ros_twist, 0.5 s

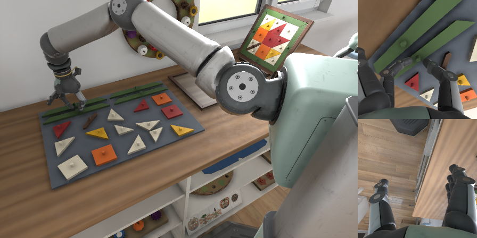R 424 -138 247, -1 -1 -100, 47 88 -1, 126, tips 0 -75 145, 23 74 147, 0 74 147, -23 74 147. L 221 840 44, 1 0 -100, -3 -100 0, 22, tips 0 21 145, 23 -102 129, 0 -19 147, -23 -102 129. Base. Camera -397 280 646, 73 16 -67, 24 -97 3

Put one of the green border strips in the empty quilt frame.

right_twist: {linear: {x: 0.000, y: 0.000, z: 0.000}, angular: {x: 0.00, y: 0.00, z: 0.00}}
right_gripper: {position: 0.126}
right_thumb: {thumb_x: 0.000, thumb_y: 0.000, thumb_z: 0.000}
right_index: {index_x: 0.000, index_y: 0.000, index_z: 0.000}
right_middle: {middle_x: 0.000, middle_y: 0.000, middle_z: 0.000}
right_ring: {ring_x: 0.000, ring_y: 0.000, ring_z: 0.000}
left_twist: {linear: {x: 0.000, y: 0.000, z: -0.013}, angular: {x: 0.00, y: 0.00, z: 0.00}}
left_gripper: {position: 0.009}
left_thumb: {thumb_x: 0.000, thumb_y: -0.015, thumb_z: 0.000}
left_index: {index_x: 0.000, index_y: 0.000, index_z: 0.000}
left_middle: {middle_x: 0.000, middle_y: 0.014, middle_z: 0.001}
left_ring: {ring_x: 0.000, ring_y: 0.000, ring_z: 0.000}
cmd_vel: {linear: {x: 0.000, y: 0.000}, angular: {z: 0.000}}
